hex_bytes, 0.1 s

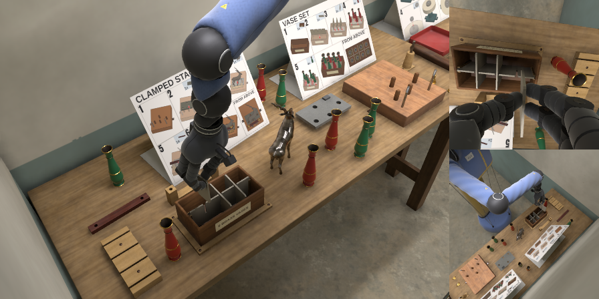R -94 726 649, -17 98 11, -76 -5 -65, 0, tips 0 -12 176, 15 9 178, -15 10 178. Base. Camera 1748, -4 70 71, 100 5 0

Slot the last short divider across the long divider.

8227E1872805801832FFF800800800800800800800800800800800800
